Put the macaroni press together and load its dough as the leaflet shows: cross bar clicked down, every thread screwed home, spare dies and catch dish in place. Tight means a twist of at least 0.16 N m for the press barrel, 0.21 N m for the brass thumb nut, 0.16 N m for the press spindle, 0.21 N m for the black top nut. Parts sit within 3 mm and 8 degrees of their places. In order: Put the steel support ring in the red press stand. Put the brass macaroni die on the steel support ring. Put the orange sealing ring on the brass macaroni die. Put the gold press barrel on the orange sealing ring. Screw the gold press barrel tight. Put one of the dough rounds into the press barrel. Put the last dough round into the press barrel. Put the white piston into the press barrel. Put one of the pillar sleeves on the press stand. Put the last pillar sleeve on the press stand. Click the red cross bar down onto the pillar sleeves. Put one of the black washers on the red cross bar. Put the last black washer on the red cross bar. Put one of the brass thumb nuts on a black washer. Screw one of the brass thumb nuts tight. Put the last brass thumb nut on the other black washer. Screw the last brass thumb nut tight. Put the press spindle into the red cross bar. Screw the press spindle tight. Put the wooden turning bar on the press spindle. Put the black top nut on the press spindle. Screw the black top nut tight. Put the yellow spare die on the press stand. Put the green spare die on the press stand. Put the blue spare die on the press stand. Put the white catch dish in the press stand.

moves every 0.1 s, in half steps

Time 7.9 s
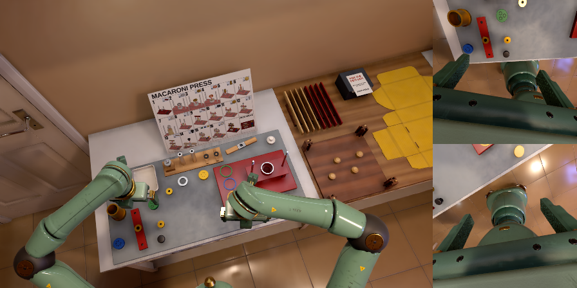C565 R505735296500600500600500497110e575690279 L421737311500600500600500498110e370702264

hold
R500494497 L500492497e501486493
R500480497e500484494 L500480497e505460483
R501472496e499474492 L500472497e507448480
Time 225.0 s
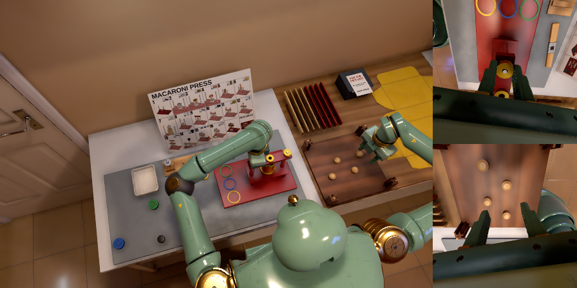C565 R621767363500600500547500412050e672724312 L514759353499600500496500600025e456729321

L503498497499600499500
L503498497499562499500
hold
hold
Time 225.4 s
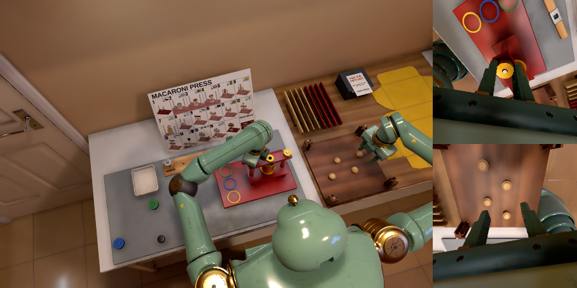C565 R621767363500600500547500412050e672724312 L514759353499600501543500590025e457733322

L503498497499500499500
L503498497499500499512
L503498497499494499500
L501500499499480499500
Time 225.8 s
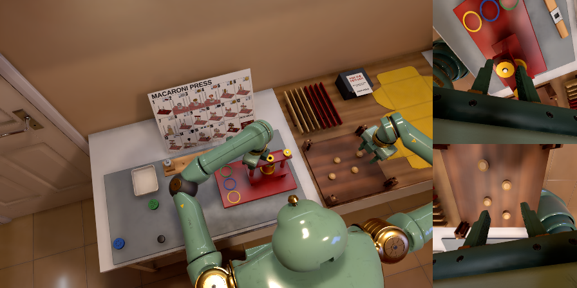C565 R621767363500600500547500412050e672724312 L515759353500600500542500591037e458733322

L499500499500444500500
L499498499500410500500
L499498499500396500500
L501500499500394500500
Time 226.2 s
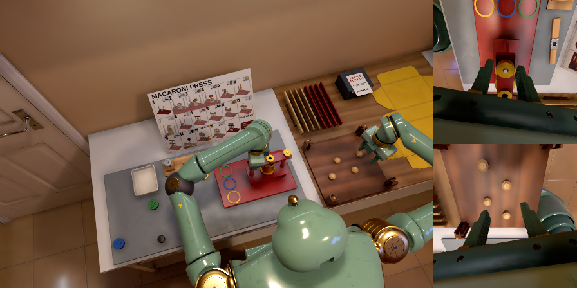C565 R621767363500600500547500412050e672724312 L515759353500600500483500599037e455727321

L500498500501394501500
L499498499501394501500e493460493
L500498497501394499500
L501498499501394499500
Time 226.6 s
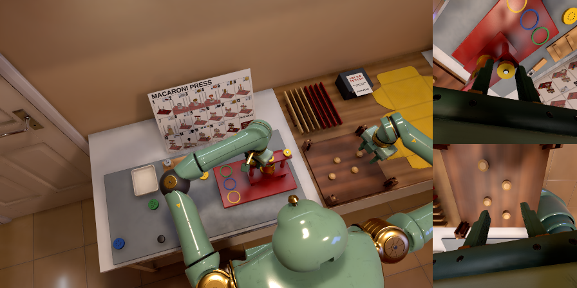C565 R621767363500600500547500412050e672724312 L515759353500600500416500555037e453718319

L500498500500394500500
L499498499500394500500
L499498499500394500500
L499498499500394500500
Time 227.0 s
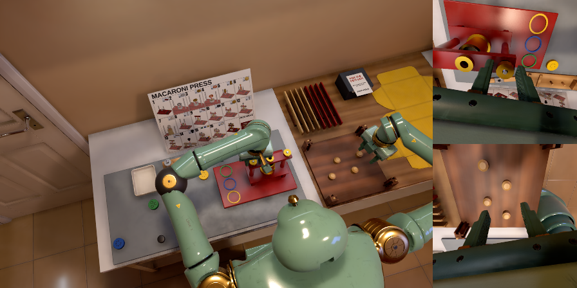C565 R621767363500600500547500412050e672724312 L515759353500600500403500476037e453708317

L501498499500396500500
L501498499500396500500
L500500500500394500500
L499500499500394500500
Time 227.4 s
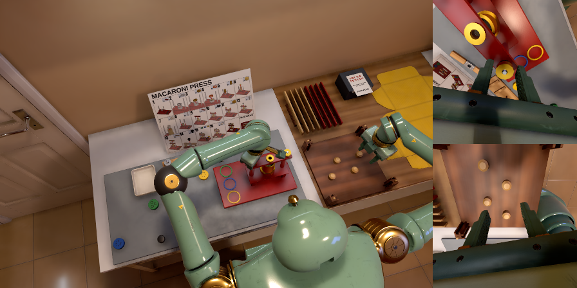C565 R621767363500600500547500412050e672724312 L515759353500600500451500413037e455698314

L499498499500394500500
L501498499500394500500
L501498499500394500500e524452482
L499498499500394500500
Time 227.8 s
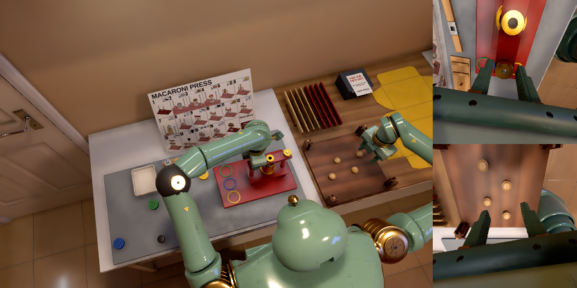C565 R621767363500600500547500412050e672724312 L515759353500600500531500405037e459688311

L499498499500394500500e520468486
L500498500500394500500e508486494
L500498500500396500500e500496497
L499498499500394500500e497502500
